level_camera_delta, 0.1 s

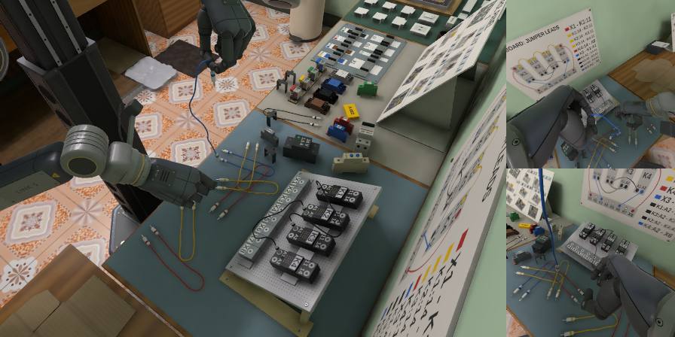R -145 597 403, 19 91 36, 94 -6 -35, 10, tips 18 30 106, 18 65 108, 7 44 74, -10 40 66, -21 39 60. L -85 369 483, -27 94 -23, -64 0 77, 0, tips 17 -39 107, 19 -50 108, 7 -45 63, -10 -43 56, -22 -42 51. Base. Camera 734, -4 80 59, 100 5 0

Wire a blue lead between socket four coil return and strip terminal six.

R521493537502499491500t500500500i500500500m500500500r500500499l500500500 L500500501500500500501t501489494i502510493m500501500r500500500l500500500 B500500500
